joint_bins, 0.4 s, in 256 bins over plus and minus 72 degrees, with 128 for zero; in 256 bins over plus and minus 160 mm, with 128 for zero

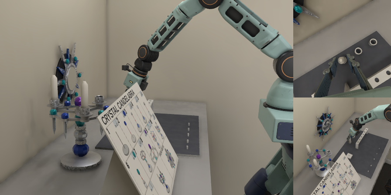R joints 6 45 -15 93 29 21 -24, 660 -183 879, 40 -11 -91, -27 -96 0, 37. Torso joints 353. Base. Camera 338 1184 1268, 15 -96 -23, -99 -16 2

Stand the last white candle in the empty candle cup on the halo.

128 128 128 128 128 128 128 31 128 128 128 128
